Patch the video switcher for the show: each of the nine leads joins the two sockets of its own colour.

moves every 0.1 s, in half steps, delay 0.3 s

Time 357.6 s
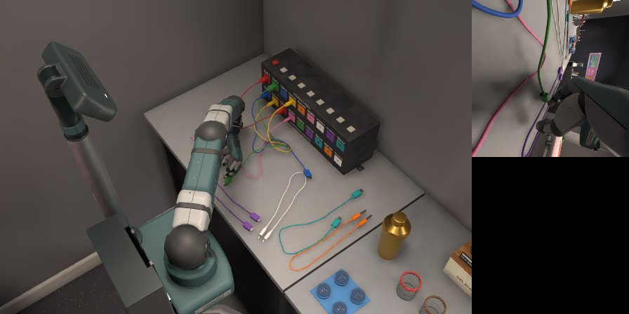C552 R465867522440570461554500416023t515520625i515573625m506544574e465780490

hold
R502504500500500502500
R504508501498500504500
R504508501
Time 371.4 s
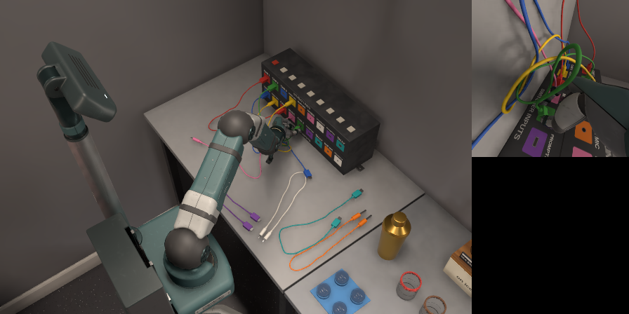C552 R532862565579552533462499592002t512533623i530556625m507545563e482759477

Rt509527489i504473488
R514496500t506528489i503471487
R514498500500502500500i500470486
Ri504471487
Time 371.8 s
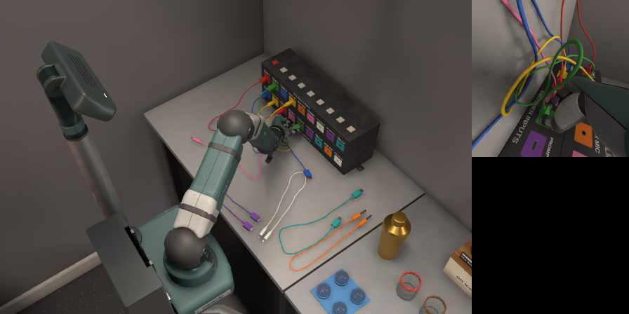C552 R532862567579551534461499592006t517532624i520561626m507545563e482759478

Ri504471487
R514498500
hold
R516498498
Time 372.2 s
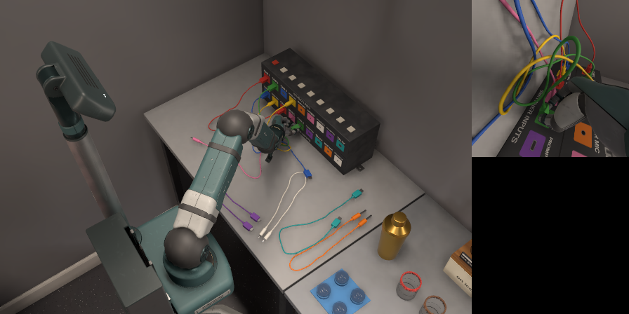C552 R532862567579552533461500592005t518533624i516561626m507545563e482759478

R521498497
hold
R521500497t500526489i505470486
hold
hold
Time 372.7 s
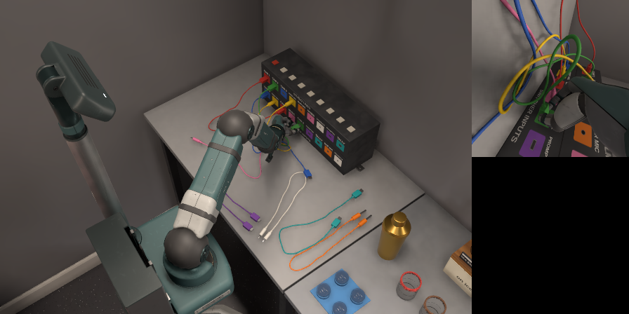C552 R532861567579552533461500592005t519534624i516562626m507545563e482759477

R518500498502502500500
R522500499t501527488i505467485
R528500500502504500500
R532500500t501528488i505466484
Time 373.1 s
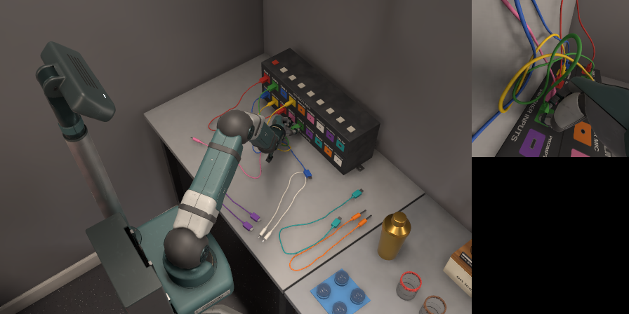C552 R532861567579551533461500592004t518534624i517563626m507545563e482759477

Ri506466484
hold
R529502498
hold
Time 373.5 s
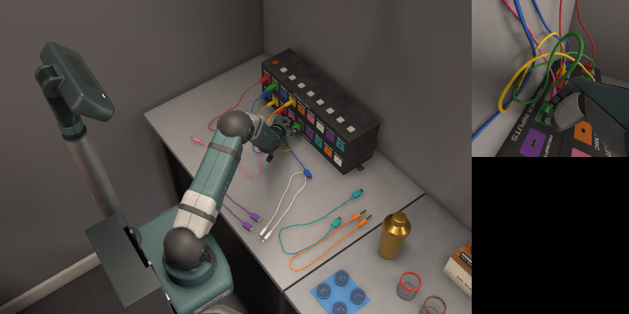C552 R533861567579552533462499592004t518535623i516564626m507545563e482759477

hold
R531502498t501529485i507459479
R533502498500504500500t501530484
Rt501530484i507458478
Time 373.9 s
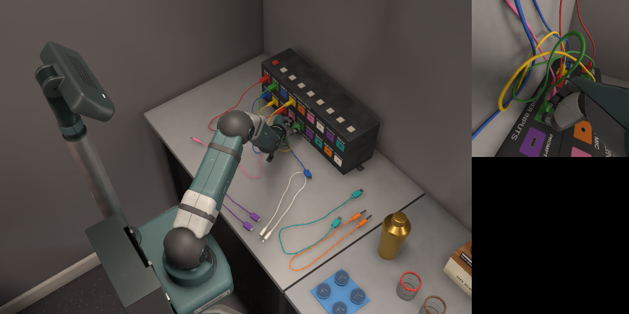C552 R533861567579552533462499593003t519537623i516565626m507545563e483759477

R533502498
hold
hold
R512502504500500500500t501526487i507459480m500500499
R495500507500498500500t500518493i504470489
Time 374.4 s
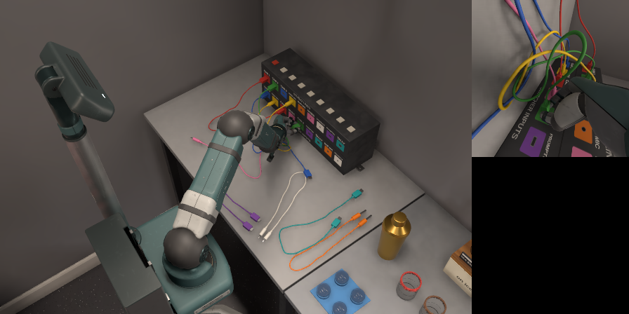C552 R533861567579552532462500593002t519539622i516567626m507545563e483759477

R493500505500498500500t500507498i501490498m500501500
Rt500501499i500503500m500500501
R499500504t501500499i500505500
R498500504t500498499i500507500
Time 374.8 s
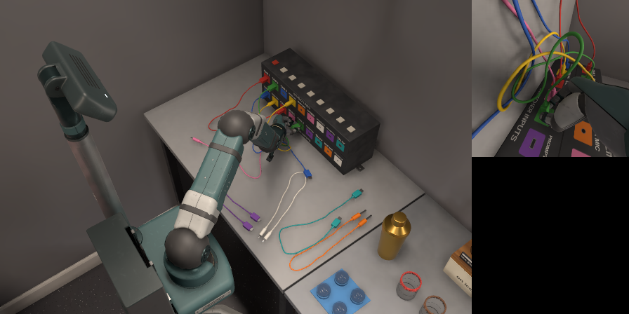C552 R533861567579552533461500592004t518536623i516565626m507545562e482759478

Rt499492500i500506499m500499505
Rt498490501i500502499m500498507
Rt497490501i499499499m500498508
R500500498t498495501m500500506
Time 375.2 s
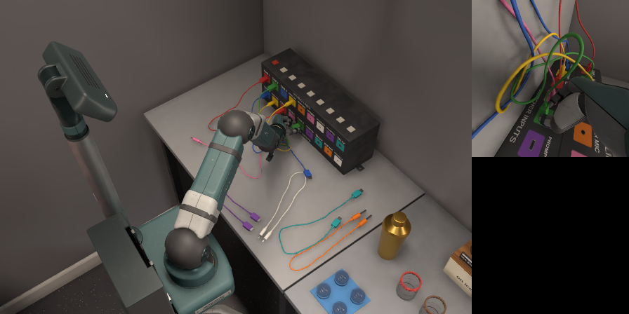C552 R532861568578552533461500592012t518531623i516571626m507545564e482759478

R492502487500500500500t499499501
R479504479500498500500i500499500
R471504476m500500502
R474502481500498500500t500501500
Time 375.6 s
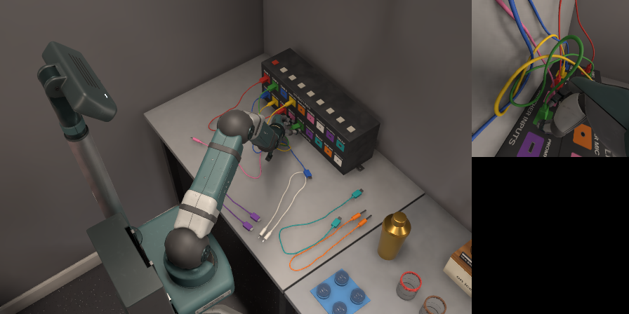C552 R531861567578552534461500592020t515522624i515571625m507543573e481759478

R485502488
R497502496
hold
Rt500505500i500495500
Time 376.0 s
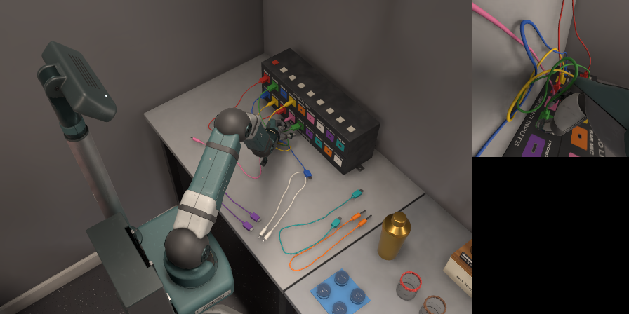C552 R526862563578552535459500591018t515523625i515570625m507543574e480756477

hold
Rt500505500i500495500
Rt499505500i500495500
Ri500495500
Rt500504500i501495500
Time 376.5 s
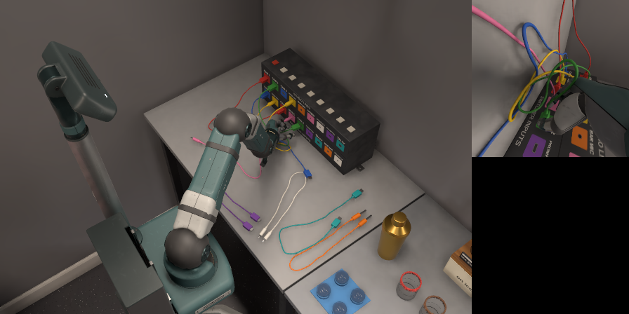C552 R526862563578552535459500591012t516527625i515566625m507543574e480756477

Rt500505500i500494500
Rt500505500i500495500
Rt500501500i500499500
Rt501503498i501496498m500500499
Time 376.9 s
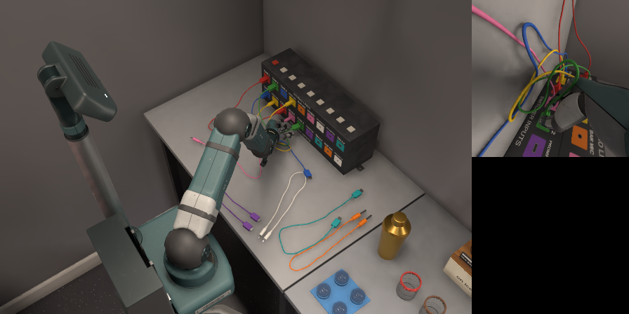C552 R526862563578552535459500591005t515532625i516561626m507543574e480756477

Rt501509497i502490497m500500497
R504500502t501511497i502489497
R508500503m500500497
R510498503t500507498i501493498m500500497
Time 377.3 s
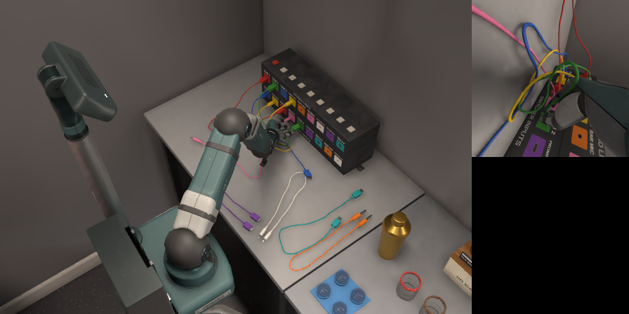C552 R526862563578552535459500591000t515535624i516558625m507543574e480756477

R513500506t500508497i501492497m500500497
R517500508502502500500m500500497
R519498509m500500497
R521498511m500500497
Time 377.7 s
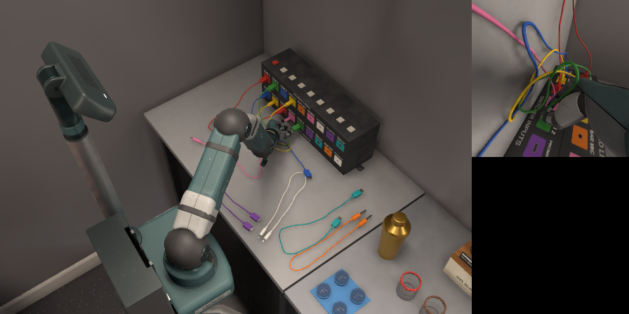C552 R526862563578552535459500591000t516538624i517554625m507543570e480757477

R519500509500502500500m500500497
hold
R519500507m500501497
hold
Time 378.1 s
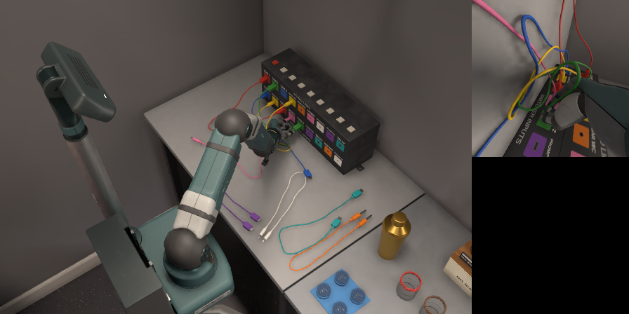C552 R528862564578553534460500592000t517537623i517553624m507544566e481757477

hold
R508500503t500512496i501490496
R498502498500500500500t500516495i502487495m500500501
R498502498t500510497i501493497m500500502
R500502500500500500500t500498500i500504500m500499507
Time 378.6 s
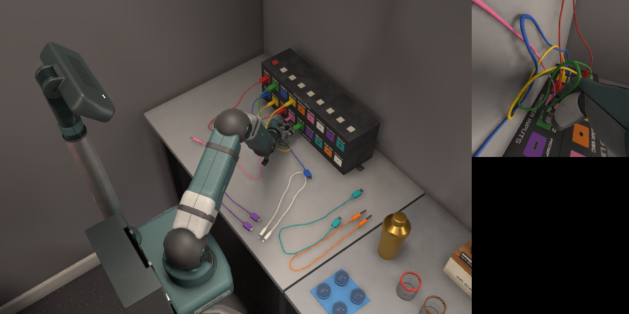C552 R528862563578553534460500592000t517538623i517553624m507545563e481757477

Rt499489501i498511501m499499509
R500500502t499488501i498512501
Rt499490501i498511501m500500505
Rt500496500i499509500
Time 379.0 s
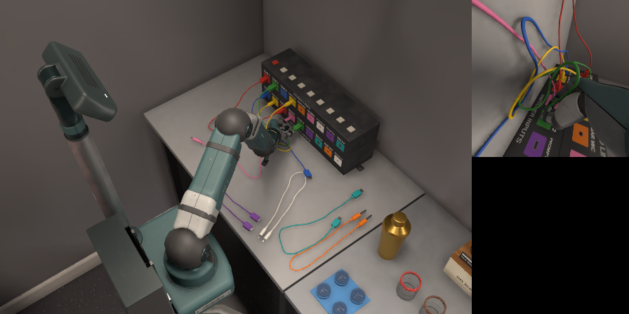C552 R528862563578553534460500592000t516538623i517556624m507544567e481757477

Ri500502500
R499496496
R492476483i500498500
R486452466
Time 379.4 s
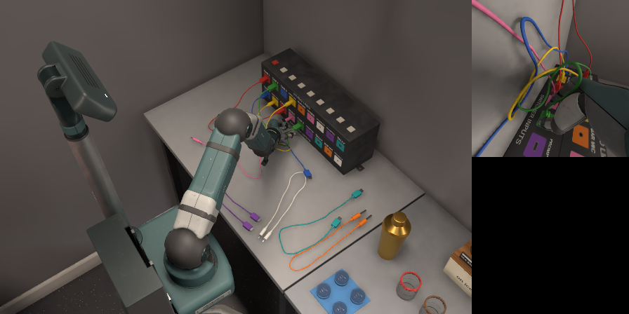C552 R527862563578553534460500592013t515527624i515568625m507543574e480756477

R493432443500502500500
R504428424500506500500t500496500i500503500
R505436414500508500500
R497446413499508504500
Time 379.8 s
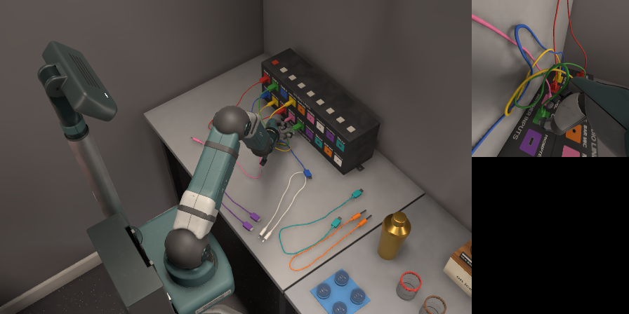C552 R525855558578553534460500592013t515527624i515567625m507543574e478746472

R491458430506514519500t500499500
R488472450513522536500
R505492460523536555500
R523506463529548568500
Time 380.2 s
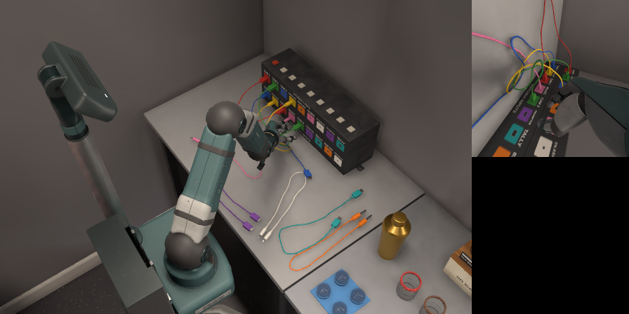C552 R524842541578555530466498594018t515523624i515570625m507543574e476732460

R533512464533554573500
R535514464533556571500
R539516465535558569500
R543518467538560567500
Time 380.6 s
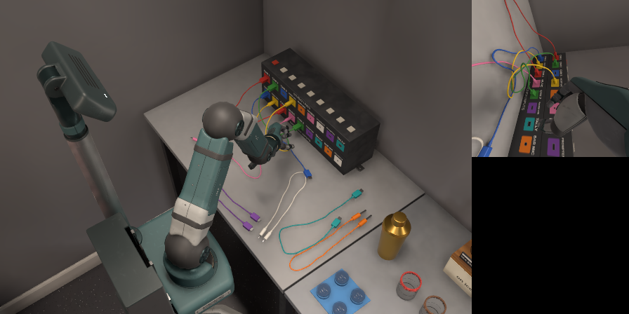C552 R525841533561576523494475597018t515523624i515570625m507543574e476729456

R548518470538560565500
R554518473538562563500
R556518475540562562500
R556522475541562560500
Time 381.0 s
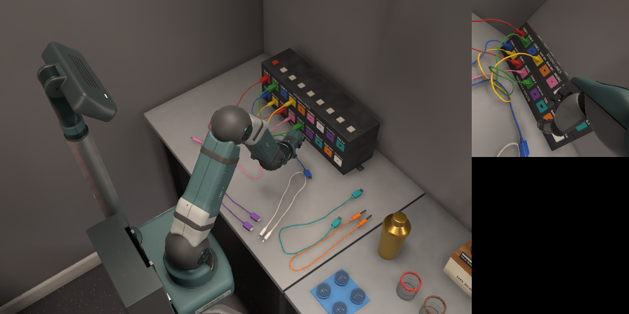C552 R532846525522593529556464574018t515523624i515570625m507543574e483730453

R553524477541560556500
R549530482538554549500
R534536500524534531500
R520540517508512513500
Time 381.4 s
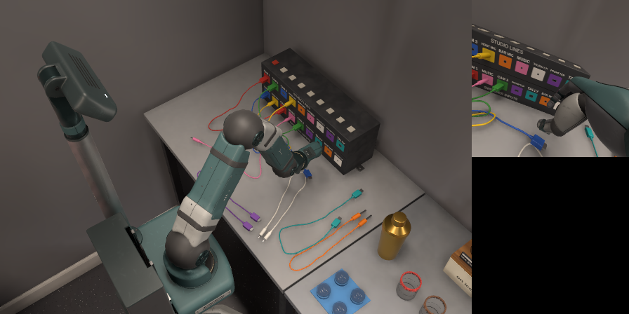C552 R542850521498585552594483530018t515523624i515570625m507543574e491735452

R510526515
R503508504
hold
hold
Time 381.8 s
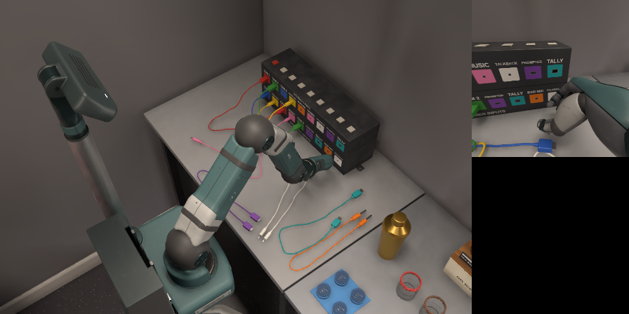C552 R548858523494576565600500508018t515523624i515570625m507543574e495741456

R491512495514506500500
R477526487528512500500
R468536482538514499500
R466542481544514500500
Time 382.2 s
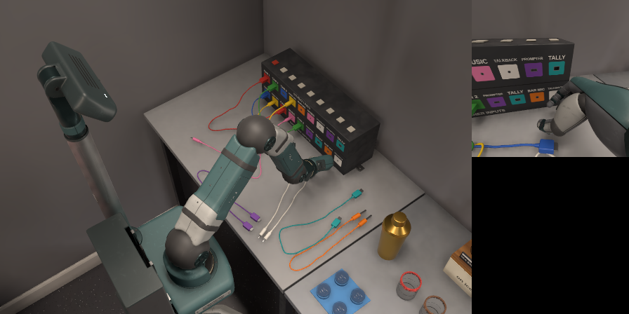C552 R548858523495575566600500508018t515523624i515570625m507543574e496742456

R470546484540512501500
R476546487532508502500
R485538492518504500500
R495528495t500505500i500495500
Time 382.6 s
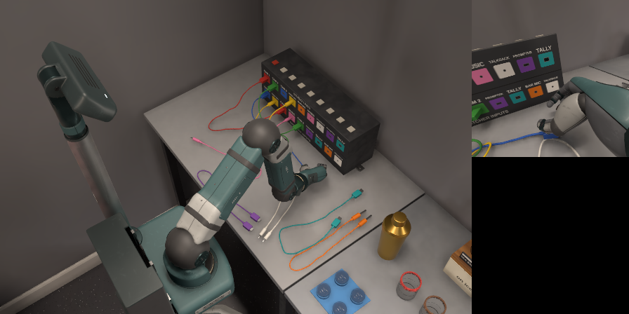C552 R542865520503554584600499497018t515523624i515570625m507543574e501756463

R498516498
R500504500
Rt500504500i500495500
Ri500495500
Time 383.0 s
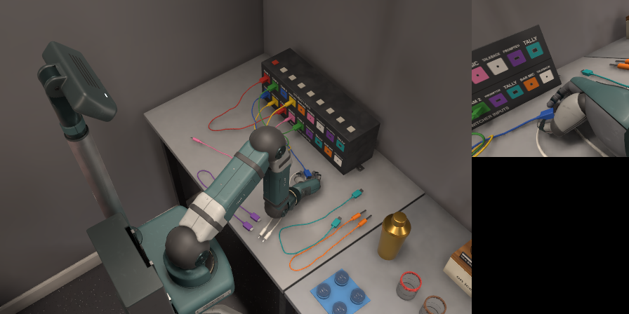C552 R540872519505544590600500495015t515525624i515568625m507543574e503764466

Rt500504500i500495500
Rt500502499i500497499
Rt501506498i501495498m500500497
R502500500498500500500
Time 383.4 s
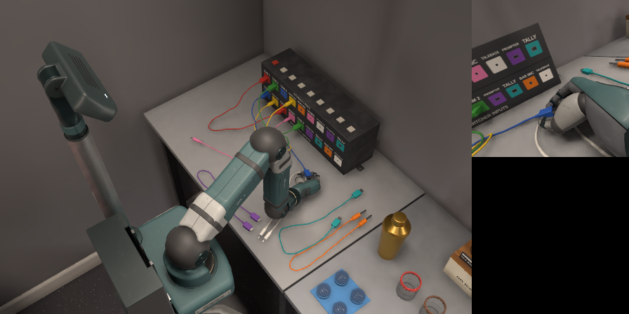C552 R540872519505544590600500495010t515528624i515564626m507543574e503764466

R502496502482496500500t500508498i501494498m500500497
R501492504462488501500m500500497
R501492506446480499500t500507499m500500497
R503492508438472496500m500500497
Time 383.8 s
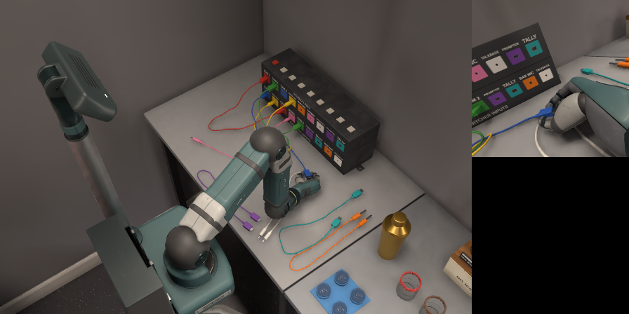C552 R540872519504546589600500495008t515529624i516562625m507544572e502762465

R503494510435462492500
R503494510433452487500m500500497
R501496510434442481500
R498498512439432474500
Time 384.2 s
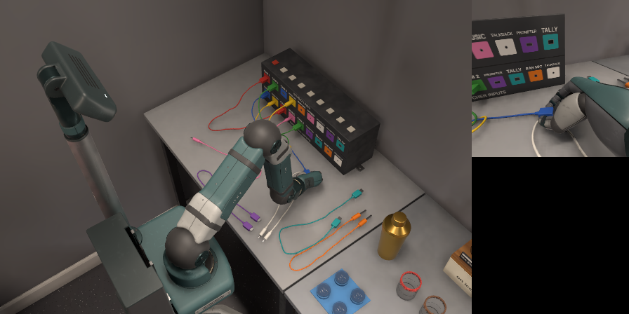C552 R540872520493577563599499513007t516530624i516562625m507544568e497748461

R496498512444420465500t497505499i501494499m500501498
R493500509449412457500t499505499
R489502507458410448500
R487504504467412443500
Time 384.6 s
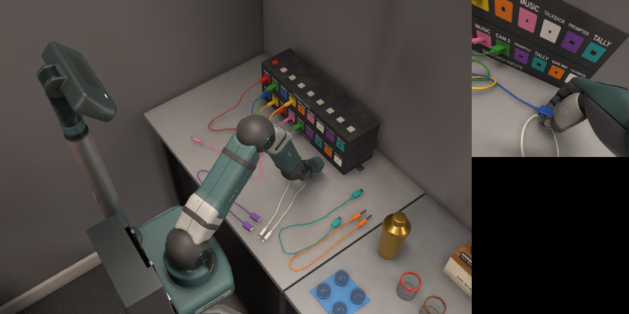C552 R540872520490598517583499556007t517531624i515562625m507544566e494744460

R486506500476420438500
R486508498484428435500
R488512496492440434500
R489512494498452435500
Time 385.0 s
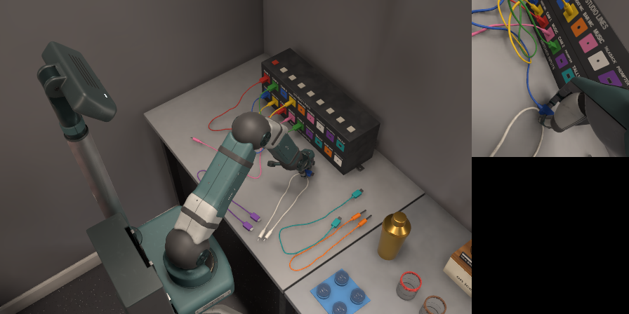C552 R539871521528596492531499595007t517531624i516562625m507545565e491744462

R491510493503464444500
R495510495506476456500
R496506498505488474500
hold
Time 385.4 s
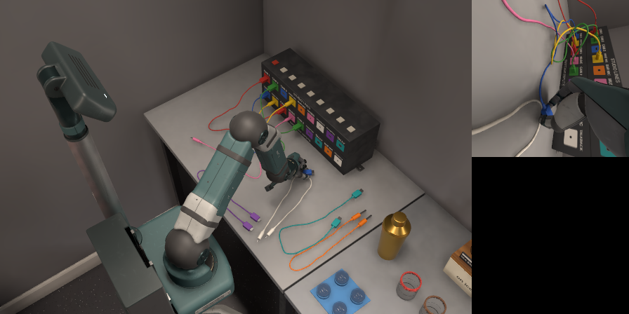C552 R538872520569572507489500599007t516532624i516562625m507545565e491749466

hold
hold
Rt500510497i501488496
R500498500t501516495i503483494
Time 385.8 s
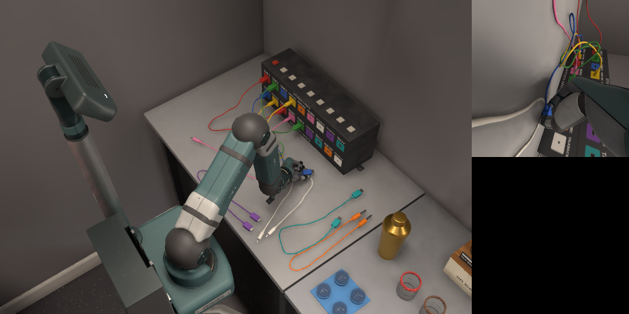C552 R538872520579560515481500598007t516531624i516562625m507545565e492752467

R500478500i503483494m500500499
R498454502
R483418510500496502500
R465392522500492502500m500500499
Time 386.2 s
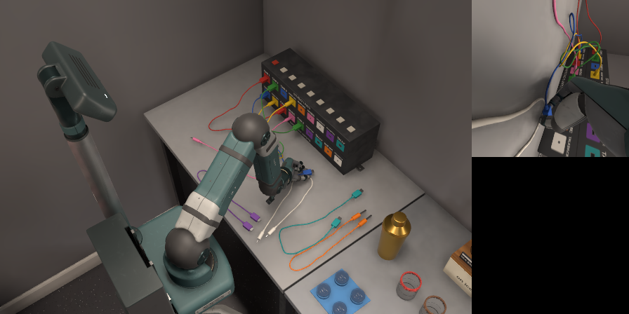C552 R538872520579560515482500598006t516532624i516561625m507545564e492750467

R451384532499490504500
R444394543499488504500
R439414563501486504500
R435432582501484504500
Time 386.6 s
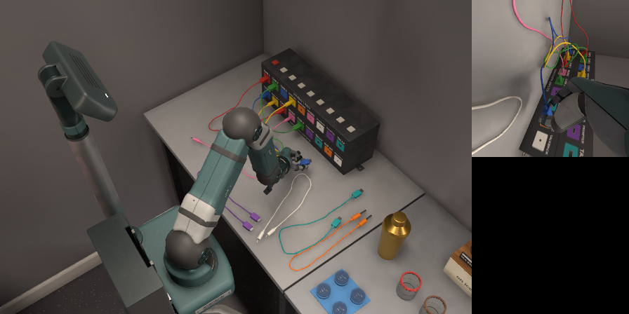C552 R534856523578561517479500598006t516532624i516561625m507545564e485738461

R431444596499482504500
R430452602499482504500
R434468606499484504500
R439490609499484504500
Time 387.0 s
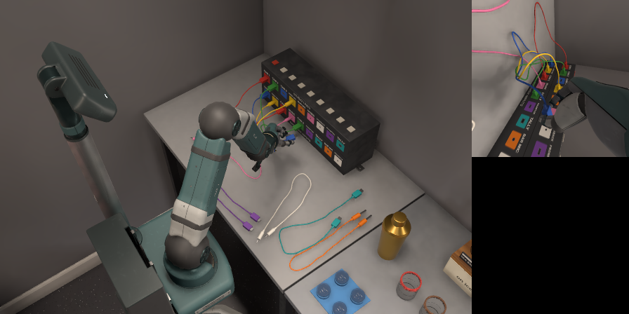C552 R520835538573563526467499594006t515532624i516561625m507545563e471726455

R447518612499488504500
R459542614501490504500
R490550606
R524544592502500502500
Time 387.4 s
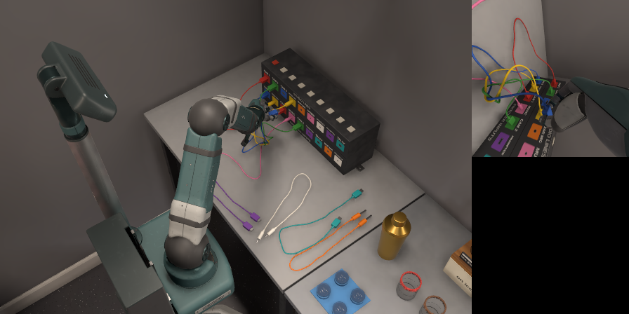C552 R507831561568565534456499590006t515532624i516561625m507545563e467731463

R540532566500504502500
R539520539502504500500
R524508517
hold
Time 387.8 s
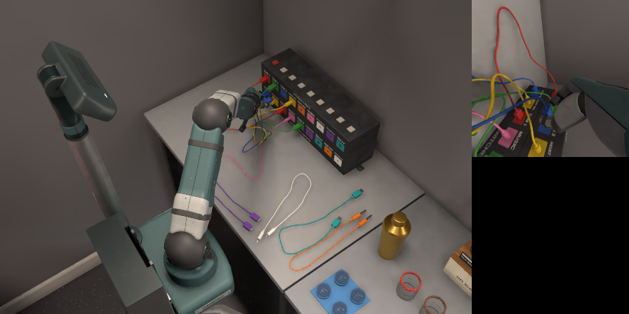C552 R508840583566567535455498589006t515532624i516561625m507545563e469747476

R502500500500500500500
hold
hold
R500500498
